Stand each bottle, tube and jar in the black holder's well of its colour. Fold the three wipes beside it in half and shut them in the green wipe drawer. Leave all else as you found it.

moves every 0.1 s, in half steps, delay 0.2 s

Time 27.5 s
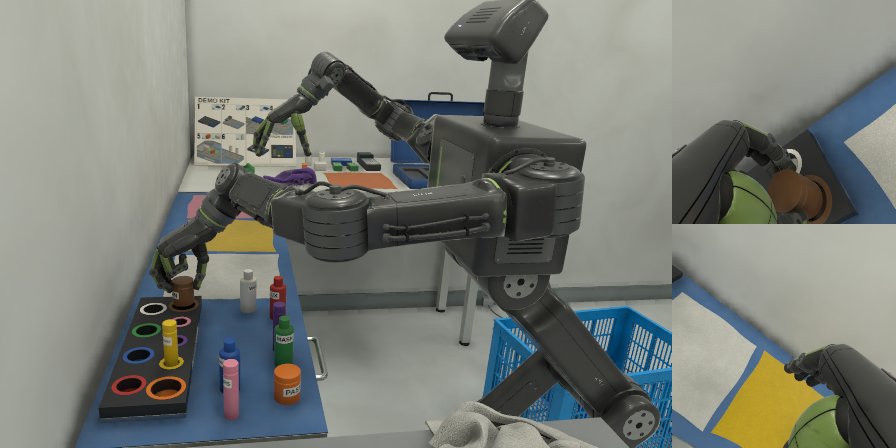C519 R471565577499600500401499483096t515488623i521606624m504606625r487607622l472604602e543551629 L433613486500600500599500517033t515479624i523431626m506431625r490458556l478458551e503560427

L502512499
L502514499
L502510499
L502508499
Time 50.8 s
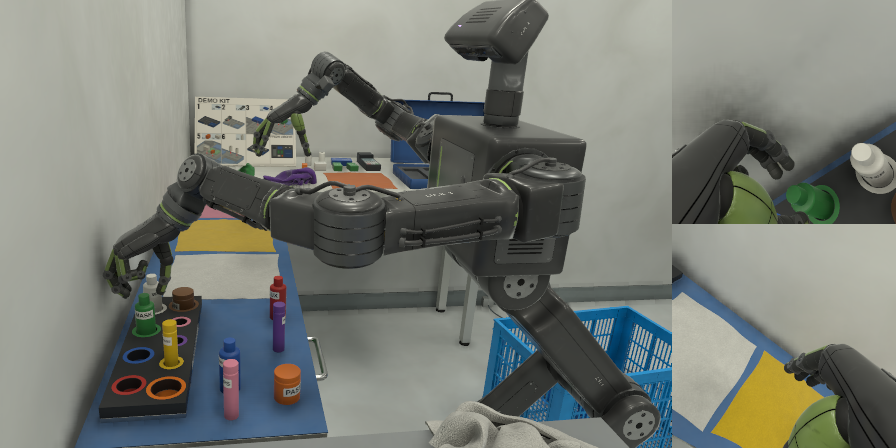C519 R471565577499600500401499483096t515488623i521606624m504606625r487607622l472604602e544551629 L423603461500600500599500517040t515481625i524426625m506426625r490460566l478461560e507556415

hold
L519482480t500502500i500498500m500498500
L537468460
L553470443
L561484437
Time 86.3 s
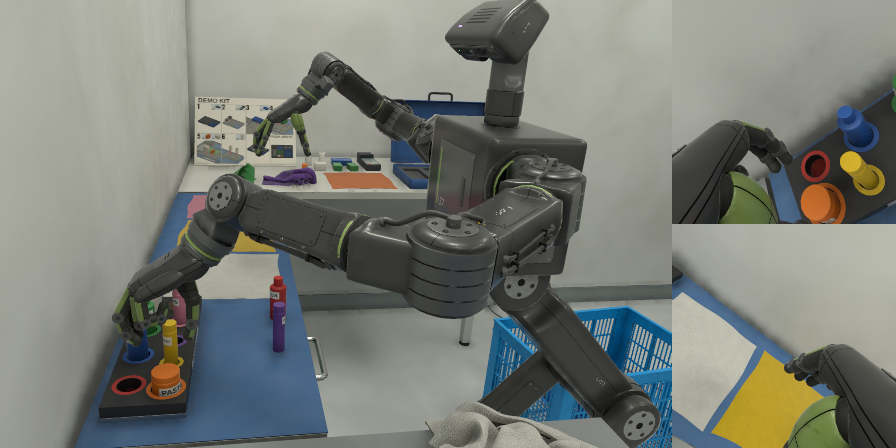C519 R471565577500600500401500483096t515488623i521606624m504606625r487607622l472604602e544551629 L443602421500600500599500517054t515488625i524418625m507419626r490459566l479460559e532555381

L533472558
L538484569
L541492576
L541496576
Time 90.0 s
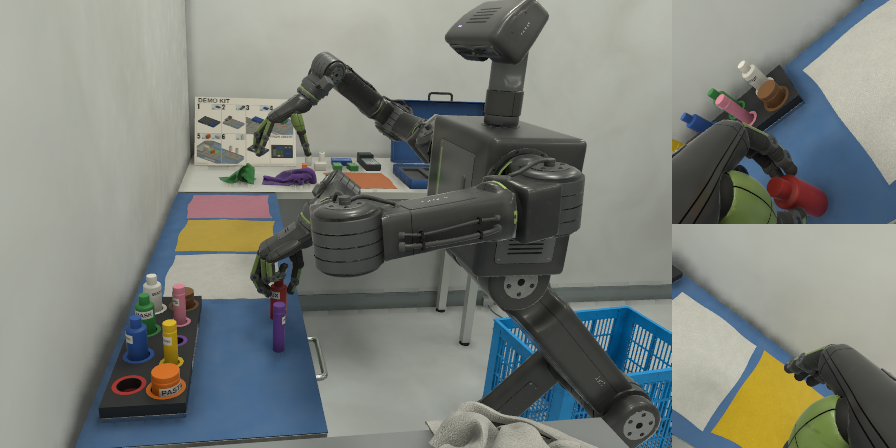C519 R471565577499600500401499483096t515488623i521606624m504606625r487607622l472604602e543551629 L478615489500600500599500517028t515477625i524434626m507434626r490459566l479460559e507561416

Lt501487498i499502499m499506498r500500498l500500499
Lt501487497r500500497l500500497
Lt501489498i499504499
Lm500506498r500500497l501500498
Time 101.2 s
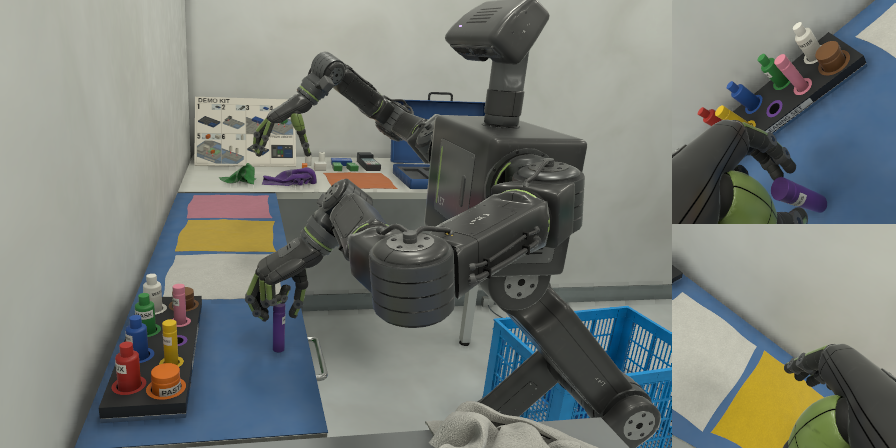C519 R471565577499600500401499483096t515488623i521606624m504606625r487607622l472604602e543551629 L481612460500600500599500517032t515477625i524430625m507429625r490460566l479461560e524562389

Lt500494499i500505500m500505500
Lt500495500i500505500m500505500
Li500506500m500505500
Lt500497500i500506500m500505500
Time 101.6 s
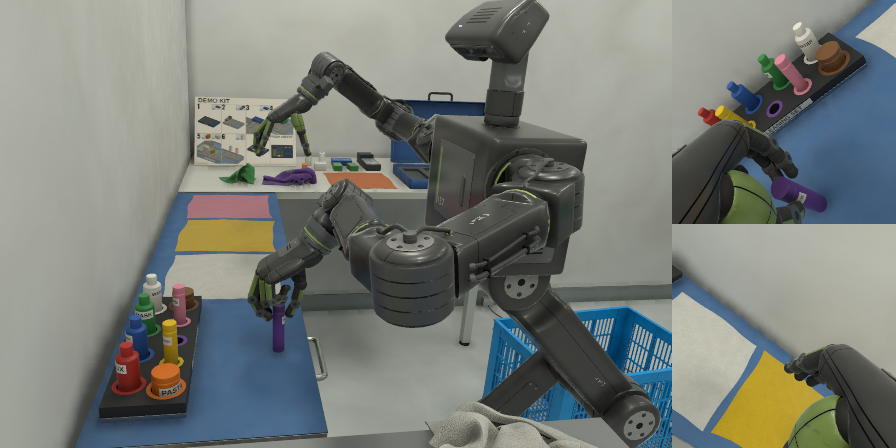C519 R471565577499600500401499483096t515488623i521606624m504606625r487607622l472604602e543551629 L481612460500600500599500517019t515470624i524436626m507436625r490460566l479461560e524562389

Lt500499500i499502500m500501500
Lt500494498i499501499m500501499r500500499l500500499
Lt501489496i499503498m500502498r500500497l500500497
Lt501487496i499505498m499505498l501500497
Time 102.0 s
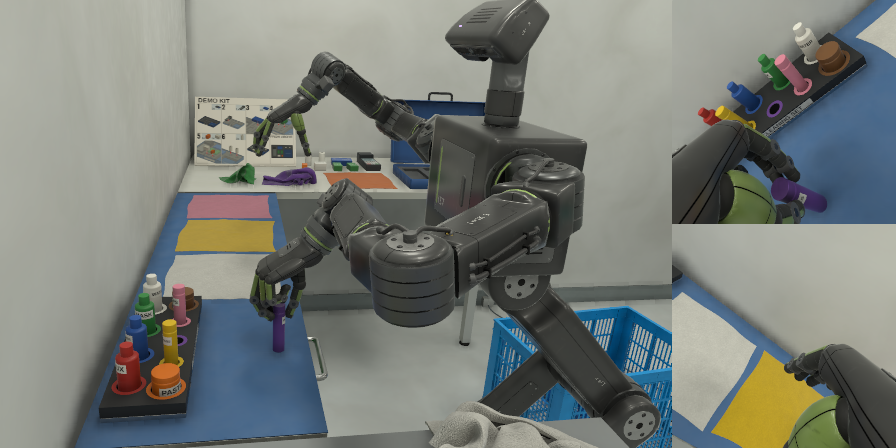C519 R471565577499600500401499483096t515488623i521606624m504606625r487607622l472604602e543551629 L481611460500600500599500517016t515470625i524440626m507438626r490460566l479461560e524562389

Lt501489497i499506498r500500497
Lr500500497l501499498
Ll501499498
Lr500500497l500500498
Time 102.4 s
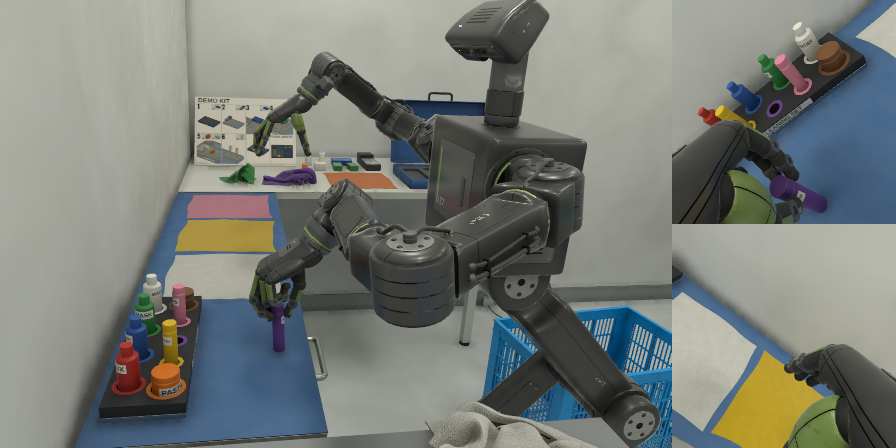C519 R471565577499600500401499483096t515488623i521606624m504606625r487607622l472604602e543551629 L481612460500600500599500517014t515467624i524439625m506438625r490460563l479461557e524562389

Lr500500497l500500498
L502488499
L502472499r500499497l500499498
L499454498
L495442497
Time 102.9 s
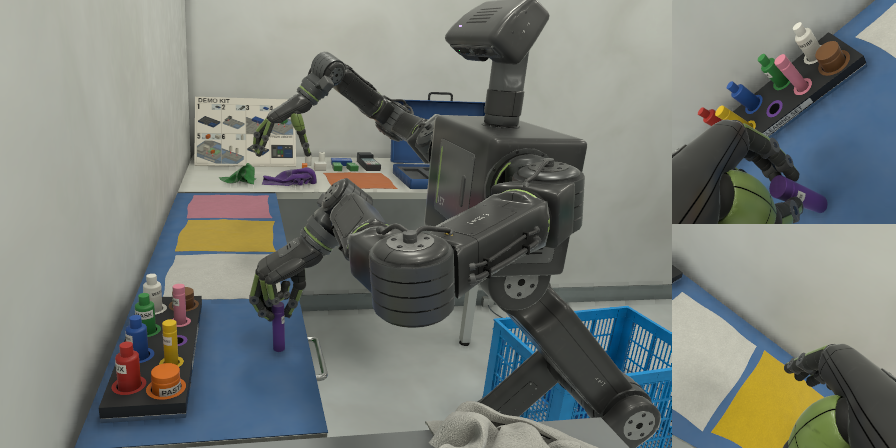C519 R471565577500600500401500483096t515488623i521606624m504606625r487607622l472604602e543551629 L481611460500600500599500517014t515467624i524439625m506438625r490460559l479460553e524562389

L477448494t500490497r499499499l500499499
L449466491
L427482488
L421492484r500498499
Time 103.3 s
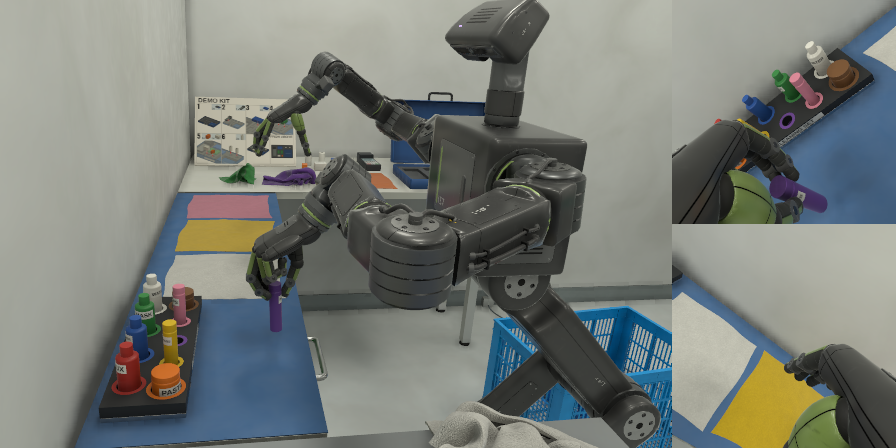C519 R471565577499600500401499483096t515488623i521606624m504606625r487607622l472604602e544551629 L478601460500600500599500517014t515467624i524440625m506438625r490459557l478459552e523556389

L421496484
L425498487
L429498486
L435498488
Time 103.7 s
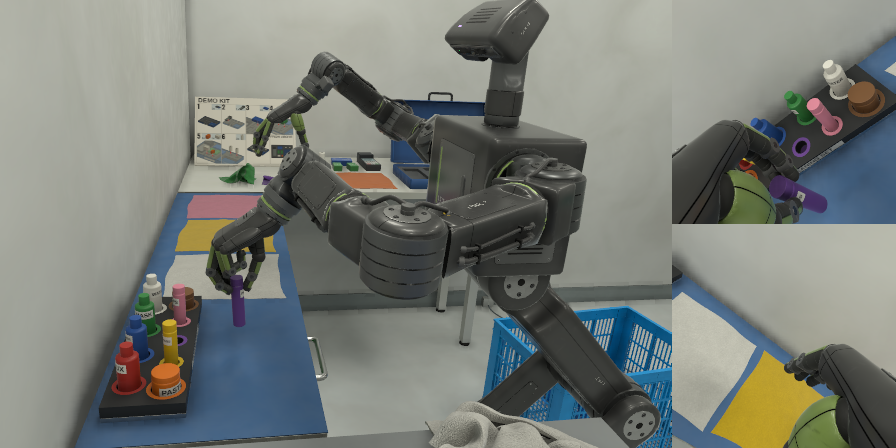C519 R471565577500600500401499483096t515488623i521606624m504606625r487607622l472604602e543551629 L462599457501600500599499517013t515467624i524440625m506438625r490457556l478458551e521555392

L441498489
L449498491
L457502491
L467510492
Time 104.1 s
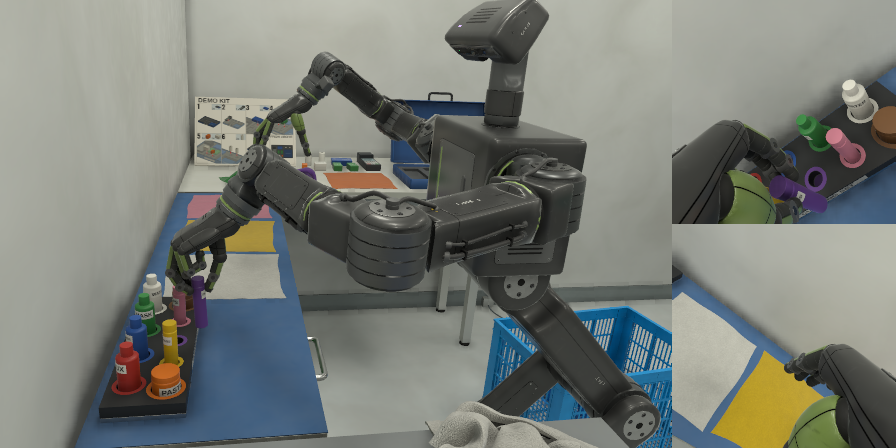C519 R471565577499600500401499483096t515488623i521606624m504606625r487607622l472604602e544551629 L447599455501600500599499517013t515467624i524440625m506438625r490457556l478458551e517555396

L477516494m500506497
L488518497
L497516497
hold
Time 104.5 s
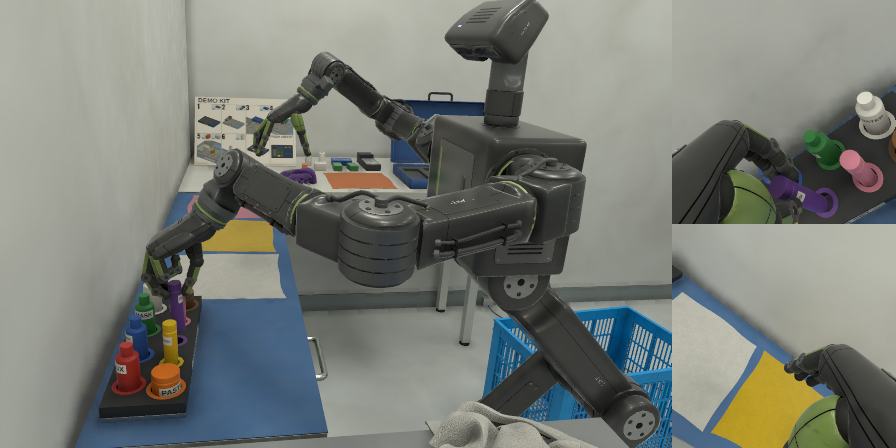C519 R471565577499600500401499483096t515488623i521606624m504606625r487607622l472604602e544551629 L439601454500600500599500517013t515467624i524440625m506438625r490457556l478458551e515556400

hold
hold
L502500500
L503504503
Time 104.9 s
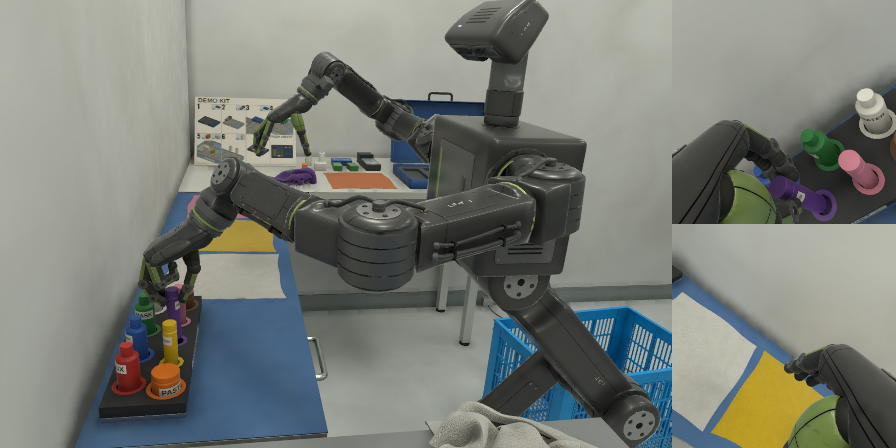C519 R471565577499600500401499483096t515488623i521606624m504606625r487607622l472604602e544551629 L438603453500600500599500517013t515467624i524440625m506438625r490457556l478458551e515557400

L504510501
L502512500
L502514499
L502514499
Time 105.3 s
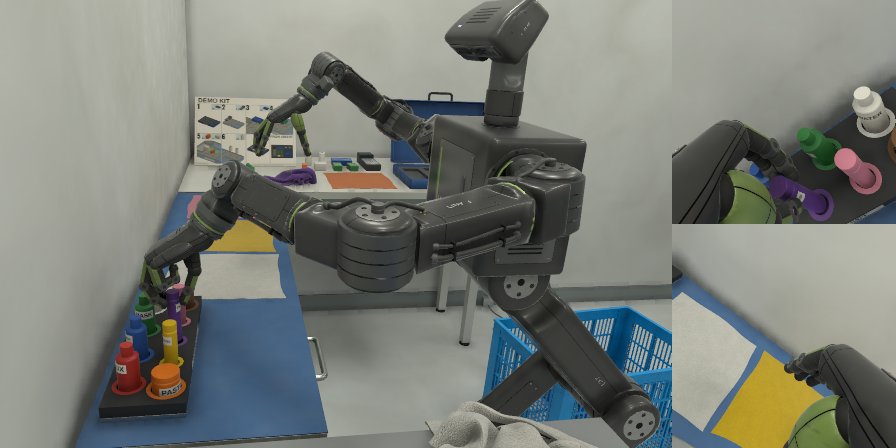C519 R471565577499600500401499483096t515488623i521606624m504606625r487607622l472604602e544551629 L438605454500600500599500517013t515467624i524440625m506438625r490457556l478458551e515557400

L502512499
L502512499
L502510499
L502508499
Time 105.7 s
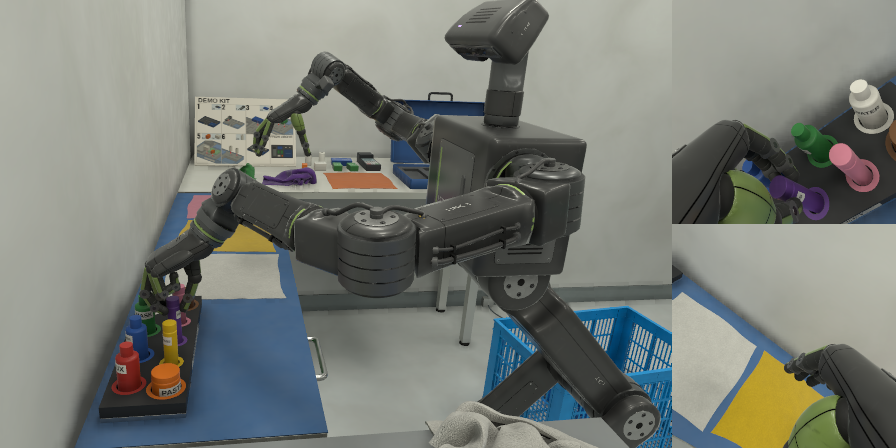C519 R471565577499600500401499483096t515488623i521606624m504606625r487607622l472604602e544551629 L438608454500600500599500517013t515467624i524440625m506438625r490457556l478458551e515559400

hold
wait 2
Lt500495499i499503499m500503499
Lt500499500i500501500m500501500
Lt500502500i500498500m500498500
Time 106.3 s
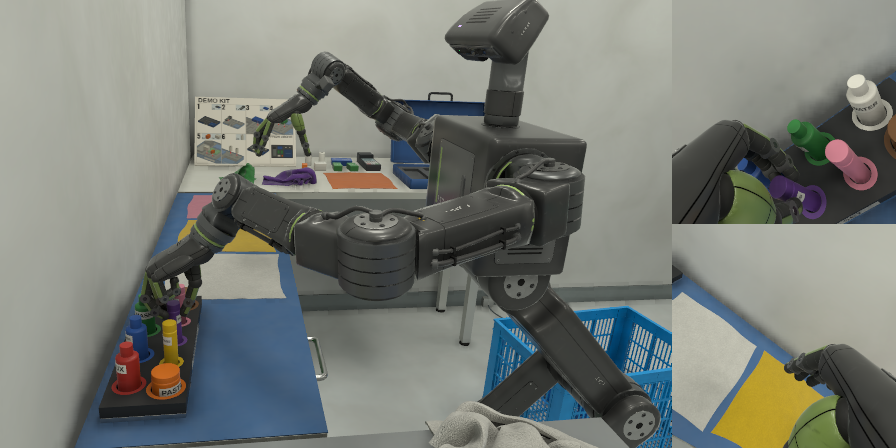C519 R471565577499600500401499483096t515488623i521606624m504606625r487607622l472604602e544551629 L438610454500600500599500517013t515467624i524440625m506438625r490457556l478458551e515560400

Lt500504500i500495500m500496500
Lt500509500i500489500m500490500r500501502l500501501
Lr500502505l500500503
Lm500495500r500501504l500501504
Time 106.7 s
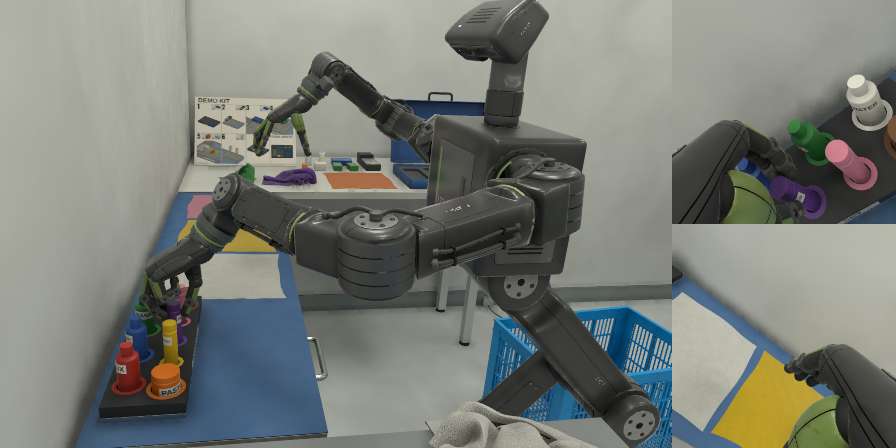C519 R471565577499600500401499483096t515488623i521606624m504606625r487607622l472604602e544551629 L438610454500600500599500517018t515470624i524438625m506436625r490457556l478458551e515560400

Lr500503504
Lr500502504l501503504
Ll501502503
Lr500500502l501501503
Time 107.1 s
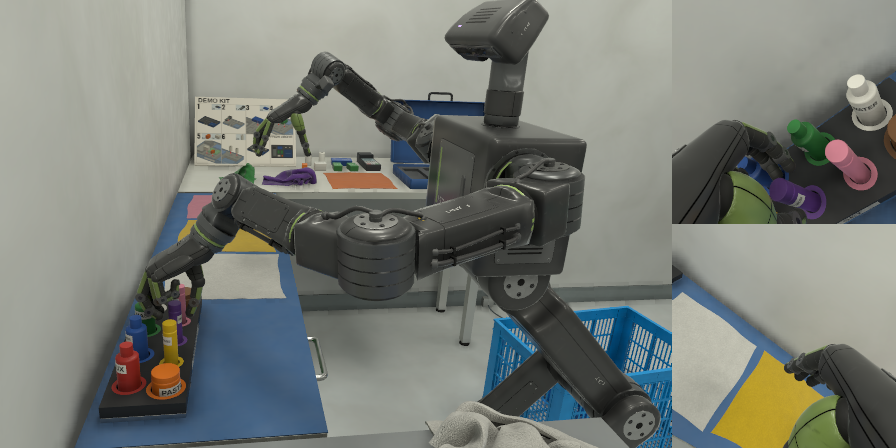C519 R471565577499600500401499483096t515488623i521606624m504606625r487607622l472604602e544551629 L438610454500600500599500517035t514478624i524428625m506428625r490459561l478459555e515560400

Lr500500502
hold
Ll500500501
L500494498r500499501
L502484499
L502472499
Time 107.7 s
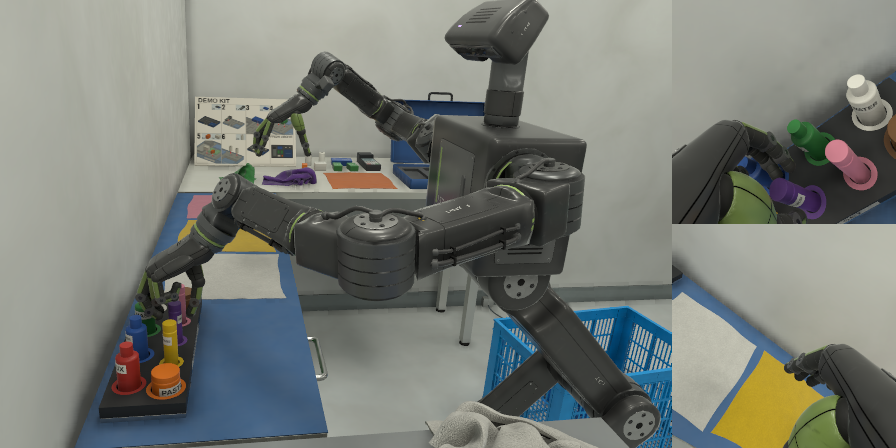C519 R471565577499600500401499483096t515488623i521606624m504606625r487607622l472604602e544551629 L438610454500600500599500517035t514478624i524428625m506428625r490460565l479461559e515560400

L502462499
L502456499
L502456499
L502464499
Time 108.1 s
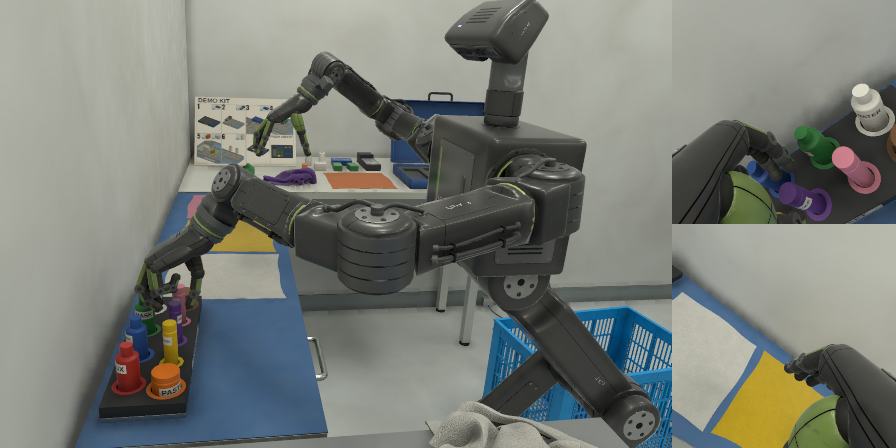C519 R471565577499600500401499483096t515488623i521606624m504606625r487607622l472604602e544551629 L438605454500600500599500517035t514478624i524428625m506428625r490460566l478461560e515558400

L502482499
hold
hold
E499499
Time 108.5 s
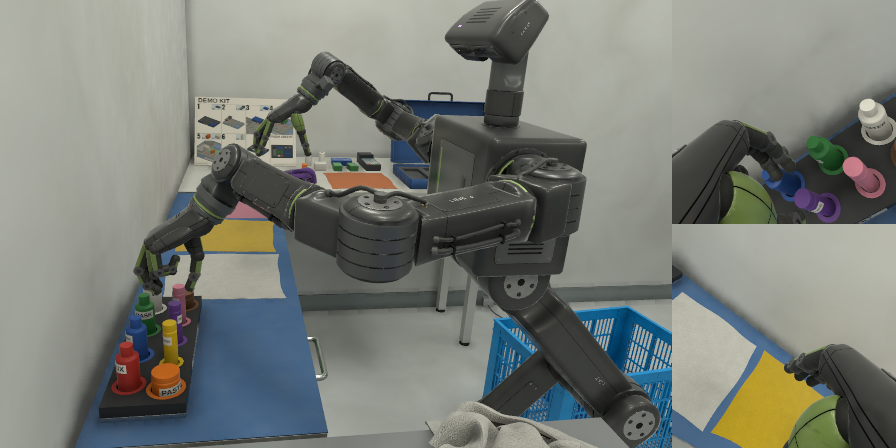C519 R471565577499600500401499483096t515488623i521606624m504606625r487607622l472604602e544551629 L438598454500600500599500517035t514478624i524428625m506428625r490460566l478461560e515554400

E486498
E461495
E428491
E397486
E371483
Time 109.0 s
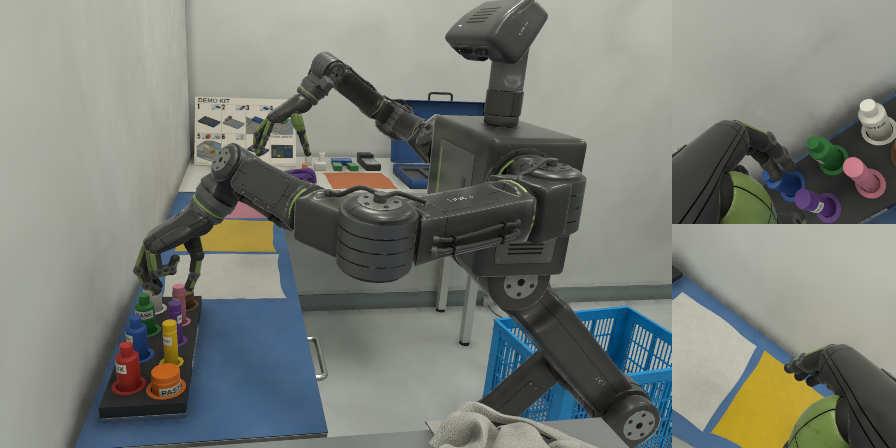C519 R471565577499600500401499483096t515488623i521606624m504606625r487607622l472604602e544551629 L438598454500600500599500517035t514478624i524428625m506428625r490460566l478461560e514554400

E354481
E346480
E350480
E362482
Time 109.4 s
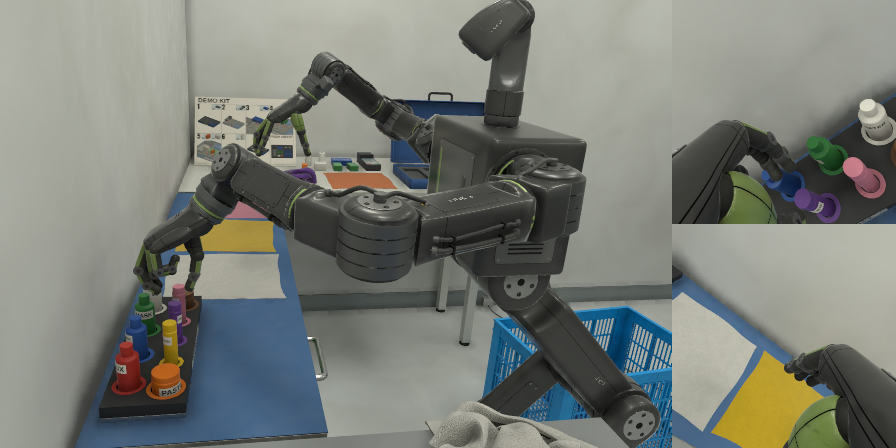C519 R471565577499600500401499483096t515488623i521606624m504606625r487607622l472604602e544551629 L438598454500600500599500517035t514478624i524428625m506428625r490460566l478461560e514554400

E385485
E415489
E449494
hold
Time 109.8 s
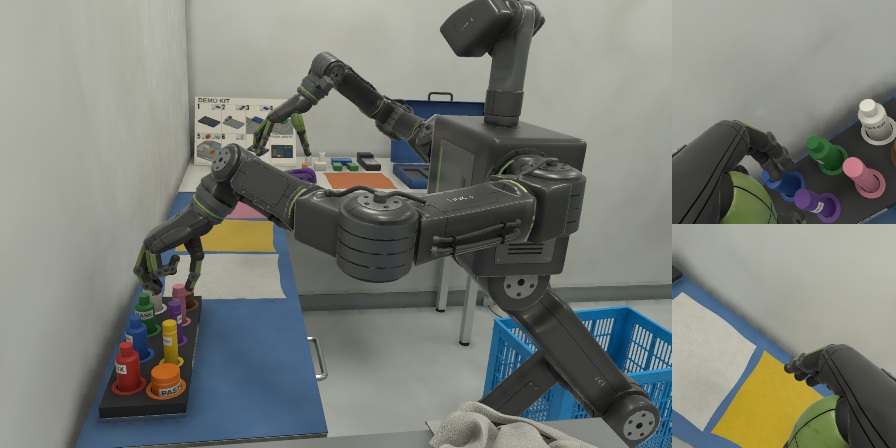C519 R471565577499600500401499483096t515488623i521606624m504606625r487607622l472604602e544551629 L438598454500600500599500517035t514478624i524428625m506428625r490460566l478461560e514554400

hold
hold
hold
hold
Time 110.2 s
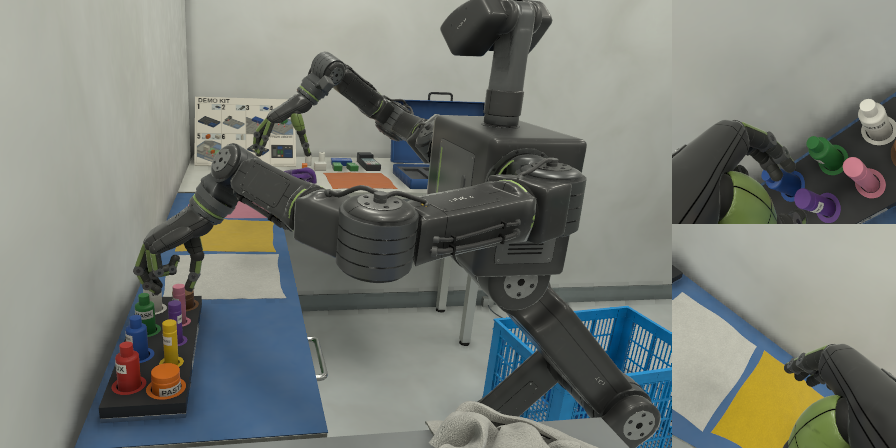C519 R471565577499600500401499483096t515488623i521606624m504606625r487607622l472604602e544551629 L438598454500600500599500517035t514478624i524428625m506428625r490460566l478461560e514554400

hold
E502500
E515502
E540506
E571511
E603516
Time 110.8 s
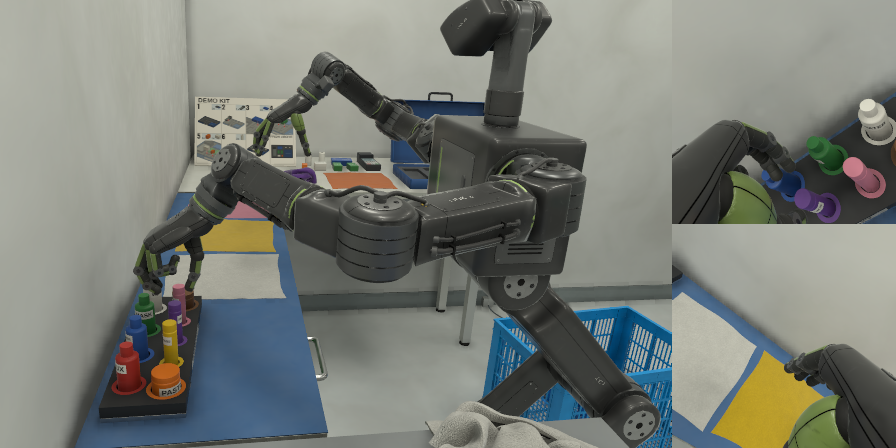C519 R471565577499600500401499483096t515488623i521606624m504606625r487607622l472604602e544551629 L438598454500600500599500517035t514478624i524428625m506428625r490460566l478461560e514554400

E628520
E646523
E653524
E651523
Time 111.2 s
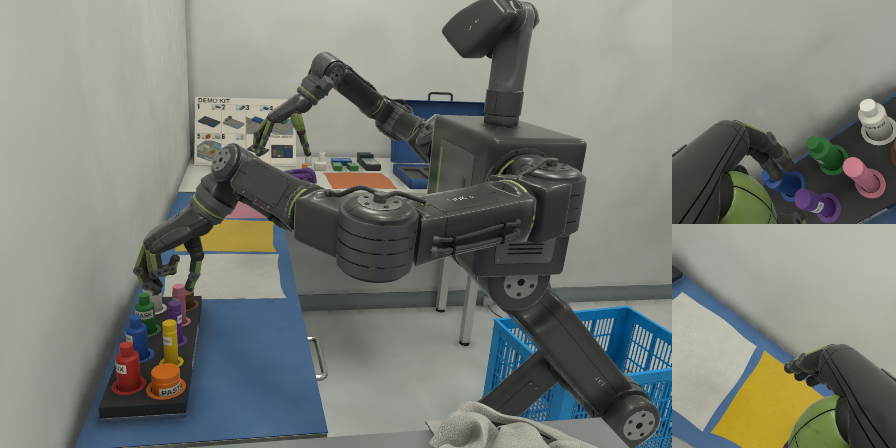C519 R471565577499600500401499483096t515488623i521606624m504606625r487607622l472604602e544551629 L438598454500600500599500517035t514478624i524428625m506428625r490460566l478461560e514554400

E638521
E615518
E585513
E551508
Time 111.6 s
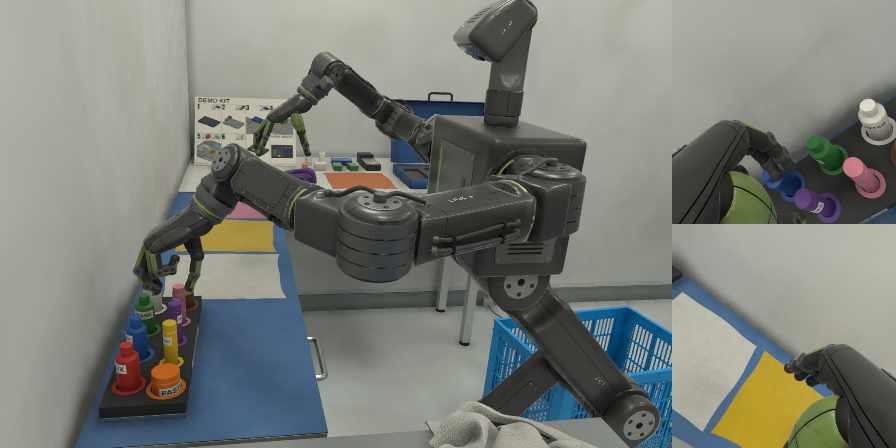C519 R471565577499600500401499483096t515488623i521606624m504606625r487607622l472604602e544551629 L438598454500600500599500517035t514478624i524428625m506428625r490460566l478461560e514554400

hold
hold
hold
hold
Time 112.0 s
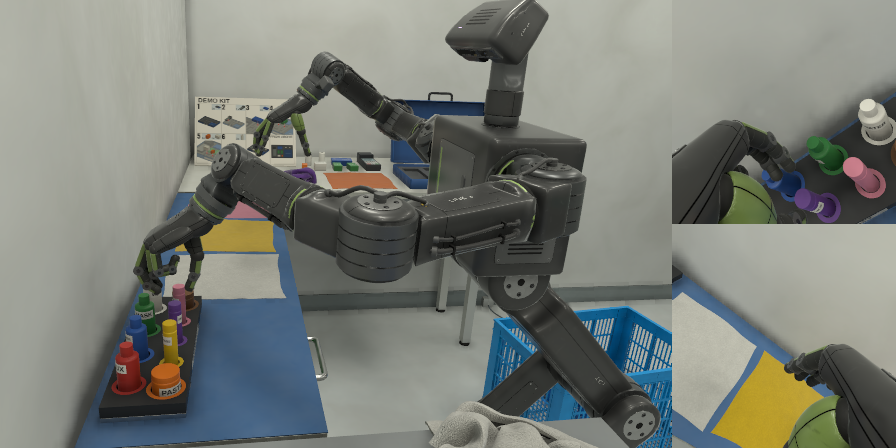C519 R471565577499600500401499483096t515488623i521606624m504606625r487607622l472604602e544551629 L438598454500600500599500517035t514478624i524428625m506428625r490460566l478461560e514554400

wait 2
R502496499
R502488499e498492500 L502488499e500492500
R502472499e498476500 L502474499e500476500
R503456497e494468499 L502456499e500462502
R503448497e484472496 L503448497e500454502
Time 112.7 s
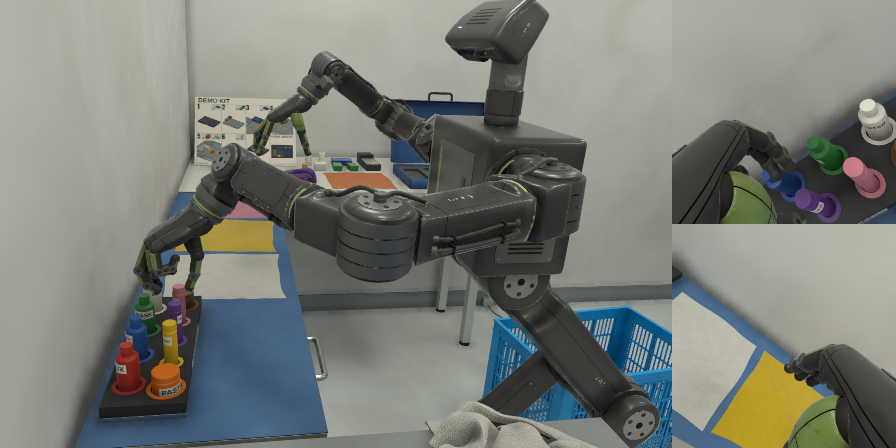C519 R471564577500600500401500483096t515488623i521606624m504606625r487607622l472604602e543551629 L438598454500600500599500517035t514478624i524428625m506428625r490460566l478461560e514554400

R502448499e483472496 L502448499e500454502
R502454499e494464499 L502456499e500458502
R502458499e500458500 L502460499e500462502
R502456499e500458500 L502458499e500460502
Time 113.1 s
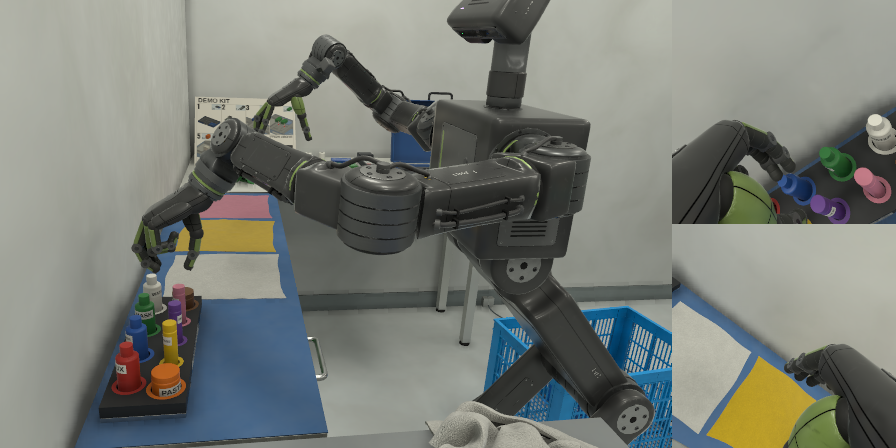C519 R471554577499600500401499483096t515488623i521606624m504606625r487607622l472604602e541544628 L438587454500600500599500517035t514478624i524428625m506428625r490460566l478461560e514544400

R502462499e510448502 L503462497e500462502
R502478499e517448504 L502476499e500472502
Re512474503
hold
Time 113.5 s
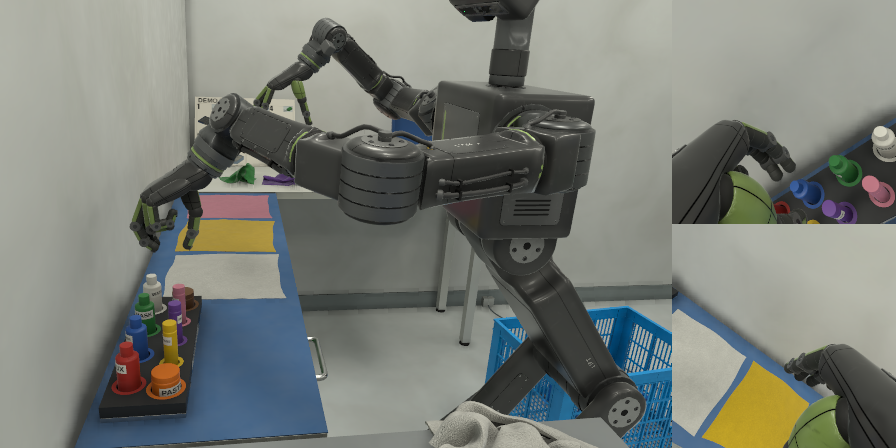C519 R471545577499600500401499483096t515488623i521606624m504606625r487607622l472604602e542534629 L438579454500600500599500517035t514478624i524428625m506428625r490460566l478461560e515536400

hold
R502494499
hold
B500498500
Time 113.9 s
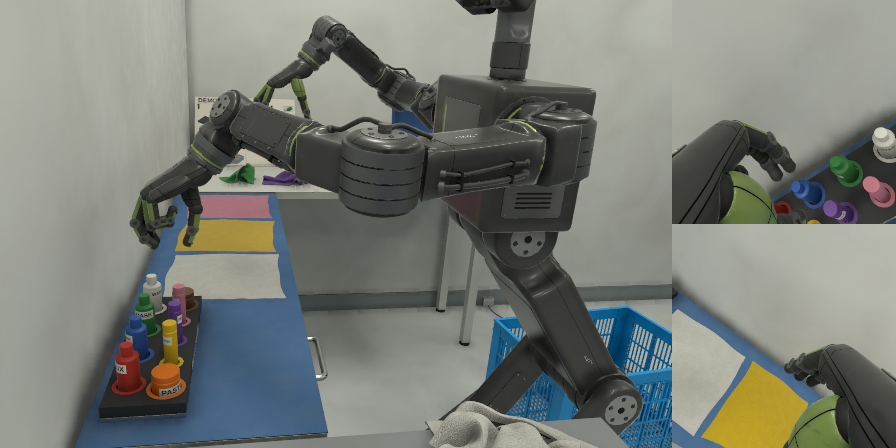C519 R471545577500600500401500483096t515488623i521606624m504606625r487607622l472604602e544531629 L438578454500600500599500517035t514478624i524428625m506428625r490460566l478461560e515534400

B499491500
B497481500
B496471500
B495462500
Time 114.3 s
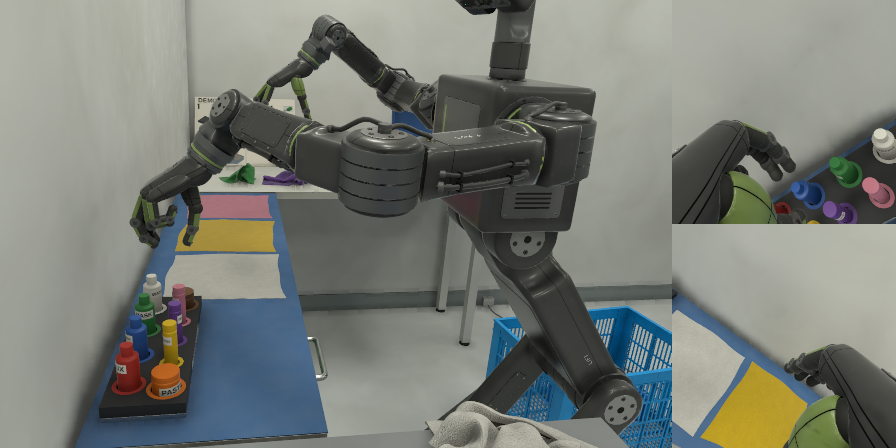C519 R471544577499600500401499483096t515488623i521606624m504606625r487607622l472604602e543531630 L438578455500600500599500517035t514478624i524428625m506428625r490460566l478461560e514534402

B495455500
B494449500
B493446500
B492443500
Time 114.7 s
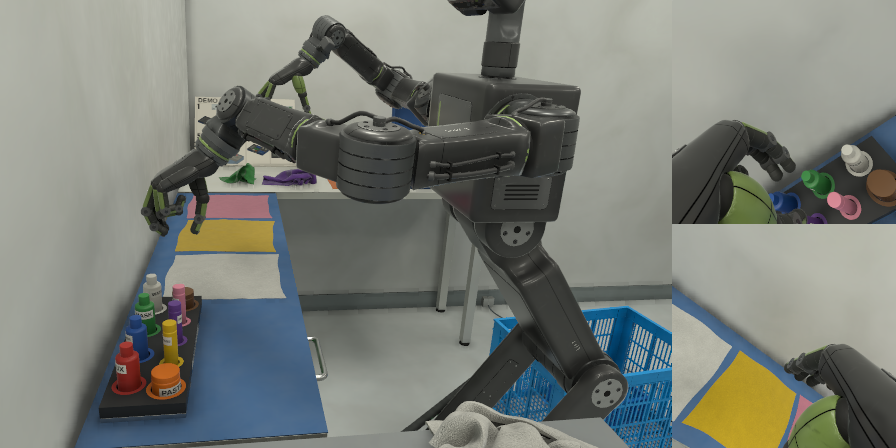C519 R470544593499600500401499483096t515488623i521606624m504606625r487607622l472604602e543531646 L438578471500600500599500517035t514478624i524428625m506428625r490460566l478461560e514534417

B493443500
B493445500
B493448500
B494452500
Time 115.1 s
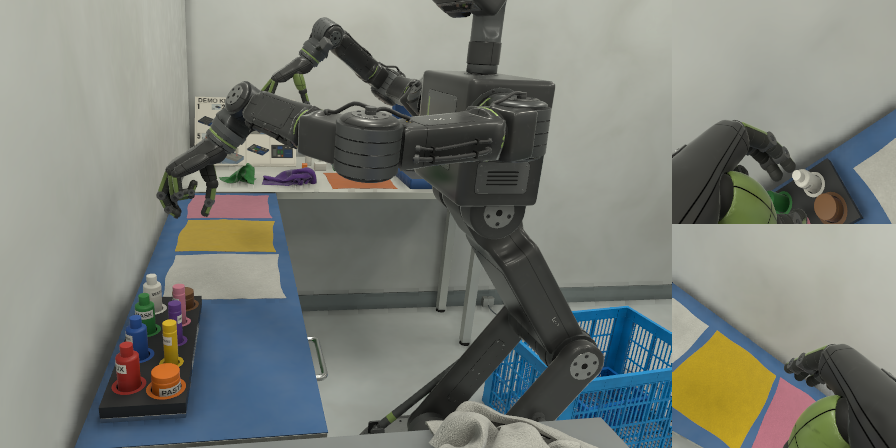C519 R469545618499600500401499483096t515488623i521606624m504606625r487607622l472604602e542531670 L436578495500600500599500517035t514478624i524428625m506428625r490460566l478461560e513534441

B495459500
B496467500
B497476500
B498486500
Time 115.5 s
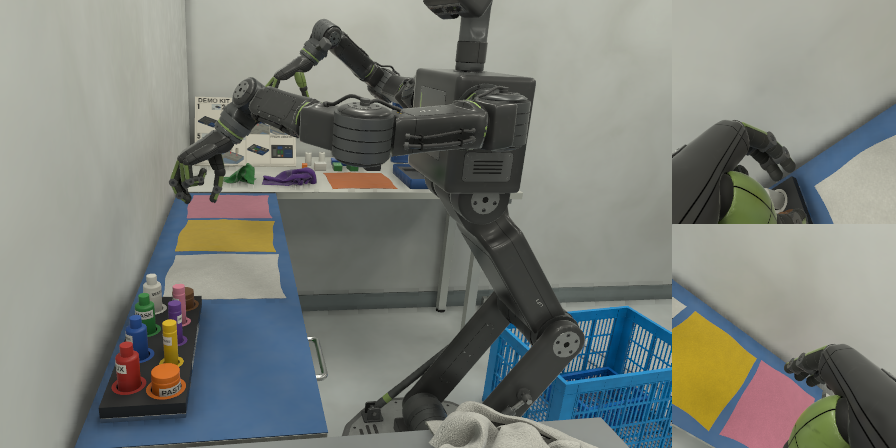C519 R468545640499600500401499483096t515488623i521606624m504606625r487607622l472604602e540532691 L435578517500600500599500517035t514478624i524428625m506428625r490460566l478461560e512534462

hold
hold
hold
hold
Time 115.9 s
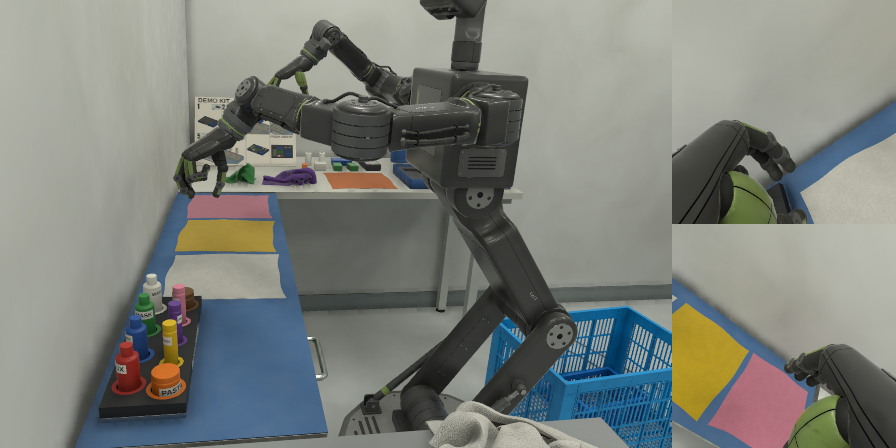C519 R468545647499600500401499483096t515488623i521606624m504606625r487607622l472604602e539532698 L435578524500600500599500517035t514478624i524428625m506428625r490460566l478461560e512534469

hold
R503500505
hold
hold
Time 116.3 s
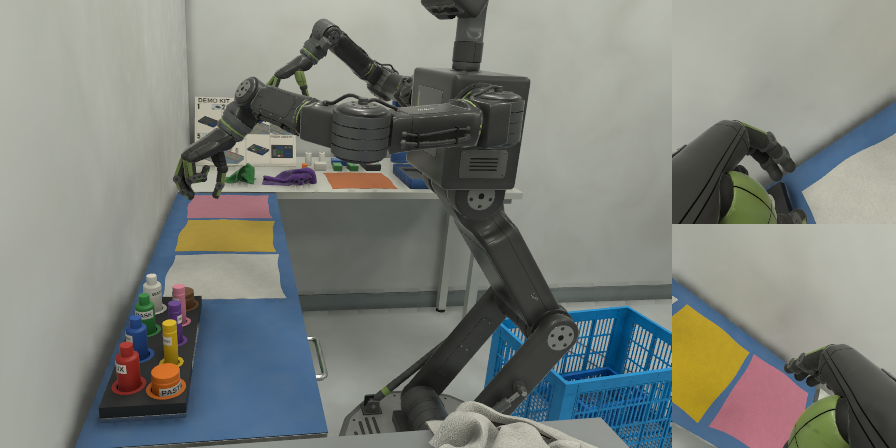C519 R468544646499600500401499483096t515488623i521606624m504606625r487607622l472604602e540531698 L435578523500600500599500517035t514478624i524428625m506428625r490460566l478461560e512534469

hold
hold
L519496497
L537492493
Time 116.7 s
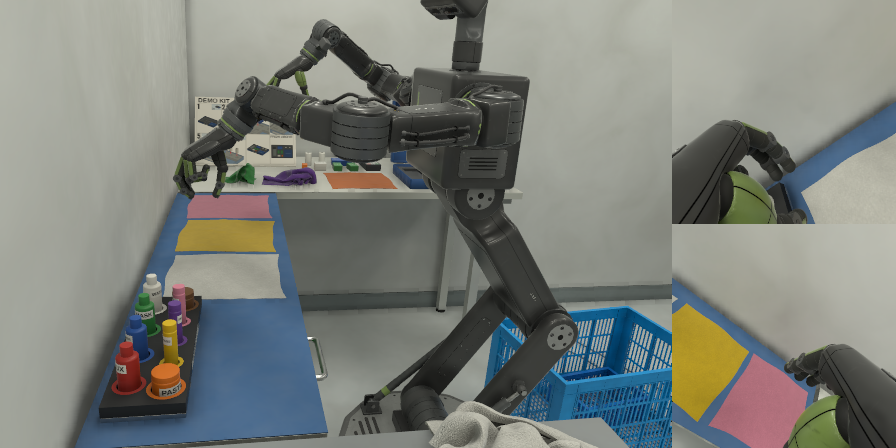C519 R468545646500600500401500483096t515488623i521606624m504606625r487607622l472604602e540531698 L435578523500600500599500517035t514478624i524428625m506428625r490460566l478461560e512534469

L551490488
L559488488
L565488488
R502498499 L567488488
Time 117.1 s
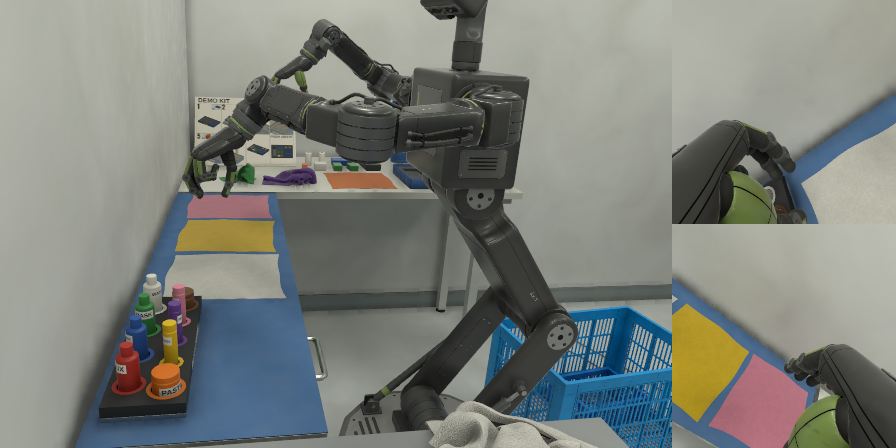C519 R468545646500600500401499483096t515488623i521606624m504606625r487607622l472604602e541531698 L441577522500600500599500517035t514478624i524428625m506428625r490460566l478461560e515534465

L563490489
L556492490
L535494492
hold
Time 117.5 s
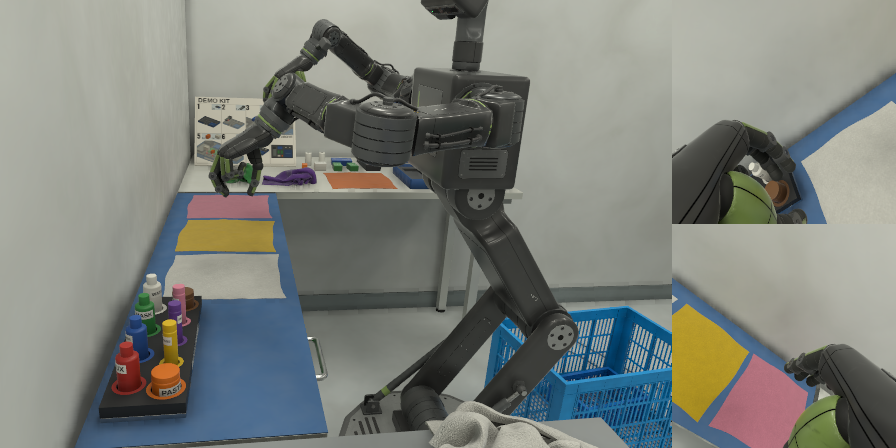C519 R468545646499600500401499483096t515488623i521606624m504606625r487607622l472604602e541531698 L455575520500600500599500517035t514478624i524428625m506428625r490460566l478461560e521533458

hold
hold
hold
L504500501504498501500
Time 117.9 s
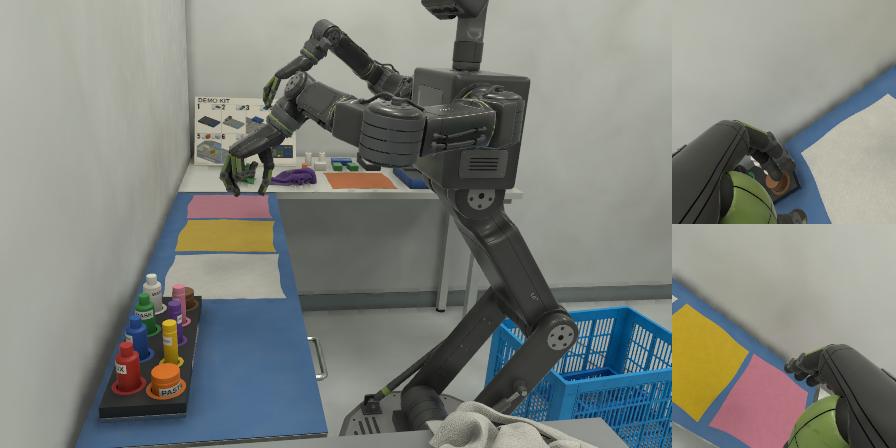C519 R468545646499600500401499483096t515488623i521606624m504606625r487607622l472604602e541531698 L459574519500600500599500517035t514478624i524428625m506428625r490460566l478461560e523533456

L508504508509498498500
L513510516518496494500
L518516527527494490500e505512495
L524518537538490489500e511516490
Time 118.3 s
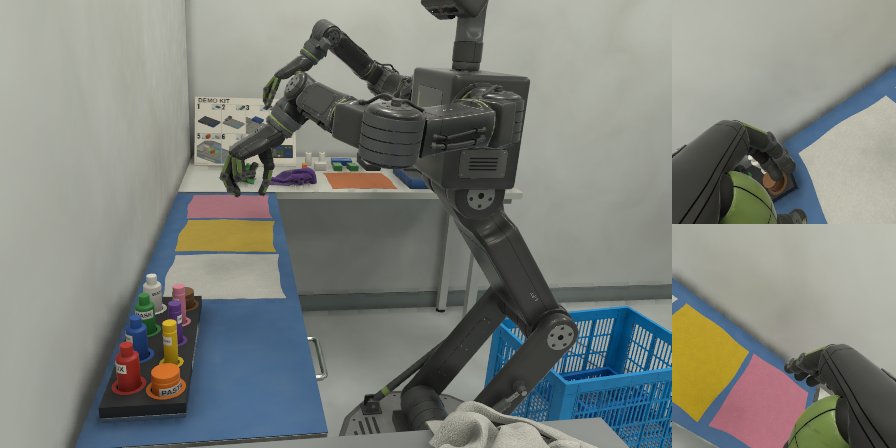C519 R468545646499600500401499483096t515488623i521606624m504606625r487607622l472604602e541531698 L460575520500600503598499518035t514478624i524428625m506428625r490460566l478461560e523533456

L530518545545486485500e514518487
L536514553555482479500e516524487
L541508558562478475500e520530485
L544500561570474468500e525530482
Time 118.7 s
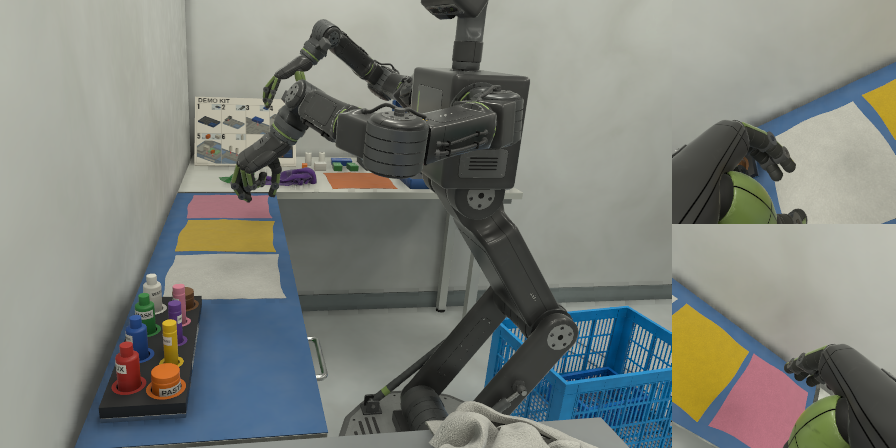C519 R468545646500600500401500483096t515488623i521606624m504606625r487607622l472604602e541531698 L464579529508595529596485523035t514478624i524428625m506428625r490460566l478461560e525537454

L546490563576468460500e524530486
L542478560580462452500e529534483
L540464554585456443500e534534482
L531452541589452436500e538534481
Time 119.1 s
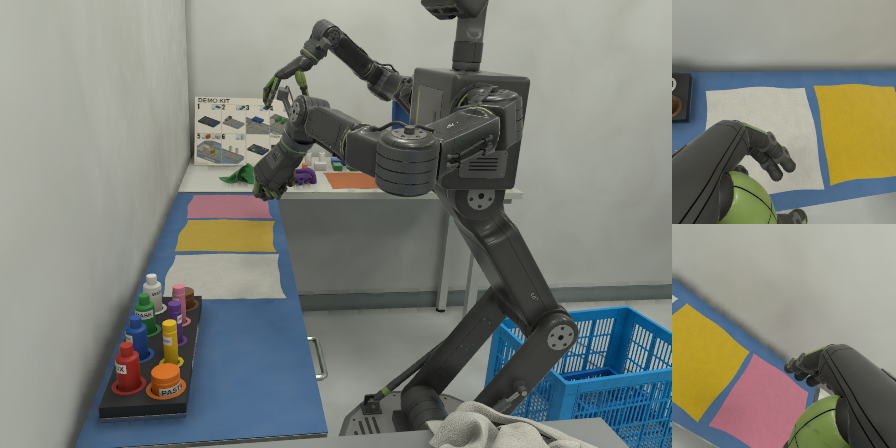C519 R468545646499600500401499483096t515488623i521606624m504606625r487607622l472604602e540531698 L474578545517565574583451525035t514478624i524428625m506428625r490460566l478461560e529543451

L520442526591448426500e542534482
L508438508591448418500e544532482
L497440489593448412500e546528483
L483448469596446407500
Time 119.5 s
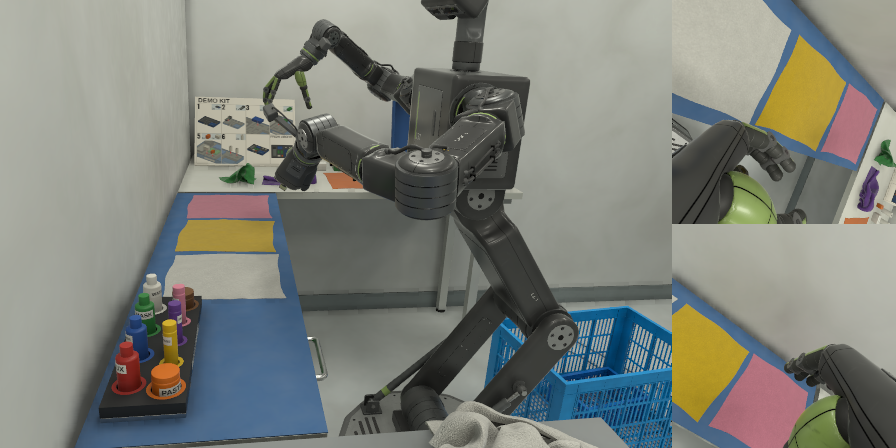C519 R468545646499600500401499483096t515488623i521606624m504606625r487607622l472604602e541531698 L479566555499501600543410501035t514478624i524428625m506428625r490460566l478461560e537550447

L474460450596446401500
L467476436596448399500
L465494421598448399500
L467516411598448401500
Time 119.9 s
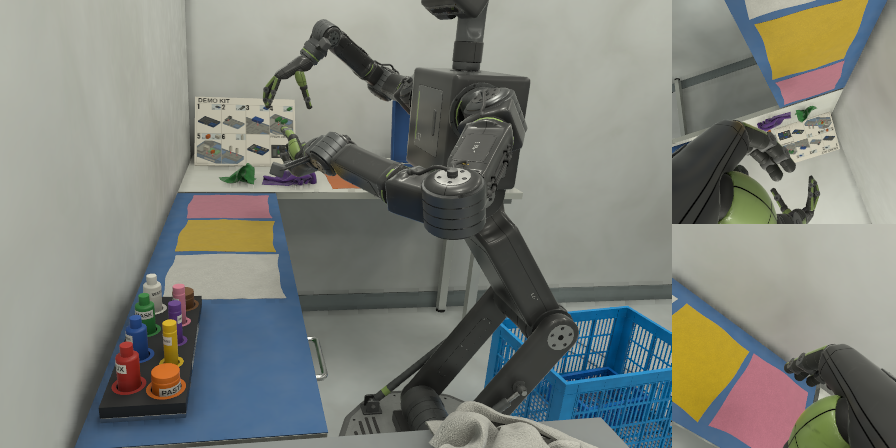C519 R468545646499600500401499483096t515488623i521606624m504606625r487607622l472604602e541531698 L473553549444457571490419443035t514478624i524428625m506428625r490460566l478461560e548555443

L474536407597450405500e552514489
L483552405593448410500e548508490
L497562406592448416500e548502490
L509576409586446421500
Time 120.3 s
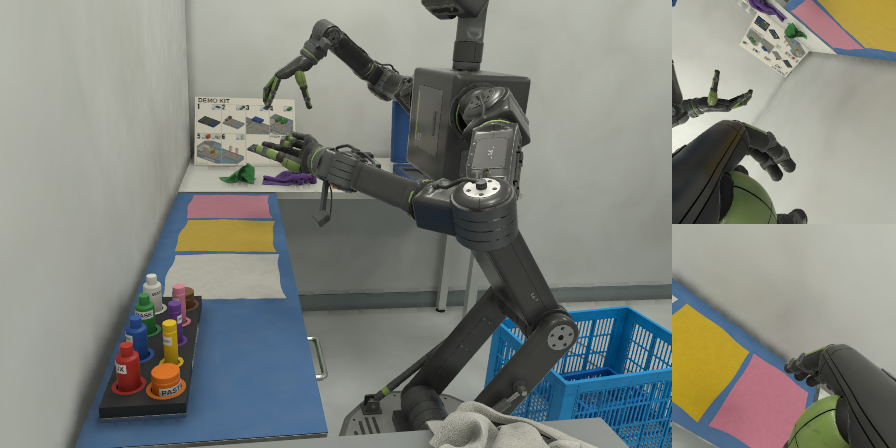C519 R468545646499600500401499483096t515488623i521606624m504606625r487607622l472604602e541531698 L464558528402487514487492401035t514478624i524428625m506428625r490460566l478461560e559558440

L519580416582444428500
L530582423575442434500
L539580429567442441500
L544574439558446449500
